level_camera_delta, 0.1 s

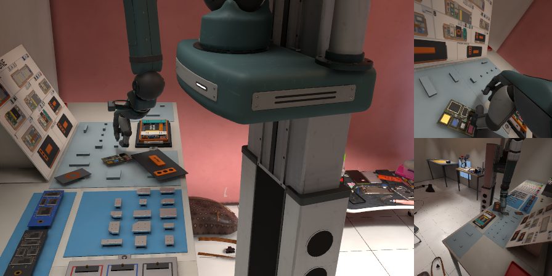R -231 491 1142, -16 99 -4, -43 -3 90, 17, tips 17 25 106, 17 70 108, 6 44 74. Base. Camera 527, 1 38 93, 100 -3 0

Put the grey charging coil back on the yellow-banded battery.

R469500452499486500500t500500500i500500500m500500499 B500500500
